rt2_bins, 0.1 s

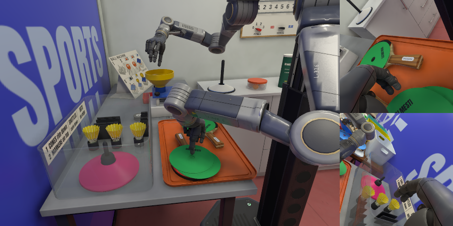R 433 -284 283, 21 31 -93, 30 88 36, 85, tips 15 -4 124, 23 97 125, 7 96 125, -10 40 66, -22 39 60. L 319 75 51, 1 -3 -100, 50 87 -2, 58, tips 15 -10 124, 24 -83 125, 6 -84 125, -10 -40 66, -21 -39 60. Base. Camera 450 653 435, -7 -91 -40, -100 9 -3

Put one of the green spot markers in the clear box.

0 128 128 128 128 128 128 28 128 128 128 128 128 128 128 128 128 128 128 128 128 128 128 128 128 125 128 128 128 101 128 128 128 128 128 128 128 128 128 128 128 128 128 128 128 128 128 128
